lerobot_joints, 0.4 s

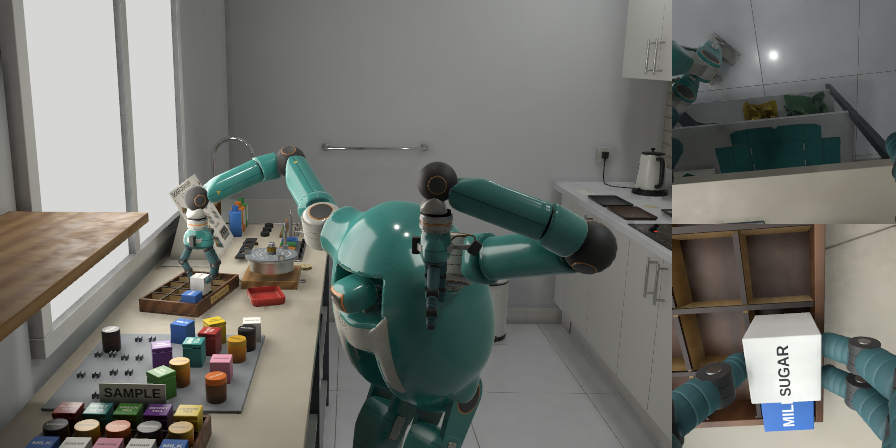R joints 86 137 -91 110 -70 71 43, 235 -602 92, -1 -1 -100, -58 81 0, 40, tips 0 -29 145, 12 28 147, -12 28 147. L joints 127 117 -71 129 -53 110 88, 267 359 272, -1 0 -100, 76 65 0, 126, tips 0 75 145, 12 -74 147, -12 -74 147. Torso joints 441. Base. Camera 1205 1229 722, -61 -76 -23, -78 63 0
{"right_j1.pos": 85.8, "right_j2.pos": 136.5, "right_j3.pos": -91.2, "right_j4.pos": 109.8, "right_j5.pos": -69.9, "right_j6.pos": 70.7, "right_j7.pos": 43.4, "right_grip.pos": 32, "right_thumb_x.pos": 0.0, "right_thumb_y.pos": -29.0, "right_thumb_z.pos": 145.1, "right_index_x.pos": 11.5, "right_index_y.pos": 28.3, "right_index_z.pos": 146.7, "right_middle_x.pos": -11.5, "right_middle_y.pos": 28.5, "right_middle_z.pos": 146.5, "left_j1.pos": 127.3, "left_j2.pos": 116.7, "left_j3.pos": -71.5, "left_j4.pos": 129.5, "left_j5.pos": -52.8, "left_j6.pos": 109.7, "left_j7.pos": 87.7, "left_grip.pos": 100, "left_thumb_x.pos": 0.0, "left_thumb_y.pos": 75.1, "left_thumb_z.pos": 145.4, "left_index_x.pos": 11.5, "left_index_y.pos": -74.0, "left_index_z.pos": 146.6, "left_middle_x.pos": -11.5, "left_middle_y.pos": -74.0, "left_middle_z.pos": 146.6, "t1.pos": 441.3, "forward.pos": 0.0, "left.pos": 0.0, "turn_left.pos": 0.0}

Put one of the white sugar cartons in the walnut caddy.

{"right_j1.pos": 85.8, "right_j2.pos": 134.6, "right_j3.pos": -95.9, "right_j4.pos": 110.2, "right_j5.pos": -71.7, "right_j6.pos": 65.6, "right_j7.pos": 44.6, "right_grip.pos": 20, "right_thumb_x.pos": 0.0, "right_thumb_y.pos": -20.8, "right_thumb_z.pos": 142.9, "right_index_x.pos": 11.5, "right_index_y.pos": 22.1, "right_index_z.pos": 145.5, "right_middle_x.pos": -11.5, "right_middle_y.pos": 22.2, "right_middle_z.pos": 144.7, "left_j1.pos": 127.2, "left_j2.pos": 116.7, "left_j3.pos": -71.5, "left_j4.pos": 129.5, "left_j5.pos": -52.8, "left_j6.pos": 109.6, "left_j7.pos": 87.7, "left_grip.pos": 100, "left_thumb_x.pos": 0.0, "left_thumb_y.pos": 75.1, "left_thumb_z.pos": 145.4, "left_index_x.pos": 11.5, "left_index_y.pos": -74.0, "left_index_z.pos": 146.6, "left_middle_x.pos": -11.5, "left_middle_y.pos": -74.0, "left_middle_z.pos": 146.6, "t1.pos": 441.6, "forward.pos": 0.1, "left.pos": 0.1, "turn_left.pos": 0.0}
